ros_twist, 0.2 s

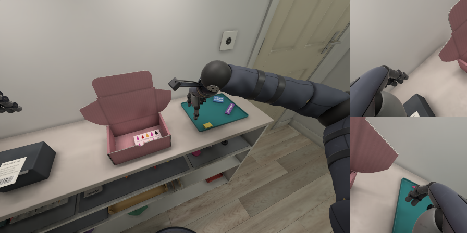R 537 -113 929, 0 0 -100, 100 4 0, 66, tips 15 6 124, 24 88 125, 6 88 125, -10 40 66, -22 39 60. L 365 368 1064, 0 0 -100, -98 -17 0, 96, tips 15 12 123, 21 -106 124, 4 -106 125, -13 -107 122, -28 -104 102. Base. Head -5 43. Camera 132 -7 1273, 73 -6 -68, -8 -100 0

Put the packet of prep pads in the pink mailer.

right_twist: {linear: {x: 0.158, y: -0.177, z: -0.012}, angular: {x: 0.00, y: 0.00, z: -0.37}}
right_gripper: {position: 0.066}
right_thumb: {thumb_x: 0.000, thumb_y: 0.000, thumb_z: 0.000}
right_index: {index_x: 0.000, index_y: 0.000, index_z: 0.000}
right_middle: {middle_x: 0.000, middle_y: 0.000, middle_z: 0.000}
right_ring: {ring_x: 0.000, ring_y: 0.000, ring_z: 0.000}
right_little: {little_x: 0.000, little_y: 0.000, little_z: 0.000}
left_twist: {linear: {x: 0.000, y: 0.000, z: 0.000}, angular: {x: 0.00, y: 0.00, z: 0.00}}
left_gripper: {position: 0.096}
left_thumb: {thumb_x: 0.000, thumb_y: 0.000, thumb_z: 0.000}
left_index: {index_x: 0.000, index_y: 0.000, index_z: 0.000}
left_middle: {middle_x: 0.000, middle_y: 0.000, middle_z: 0.000}
left_ring: {ring_x: 0.000, ring_y: 0.000, ring_z: 0.000}
left_little: {little_x: 0.000, little_y: 0.000, little_z: 0.000}
cmd_vel: {linear: {x: 0.000, y: 0.000}, angular: {z: 0.00}}
head: {pan: 0.00, tilt: 0.00}
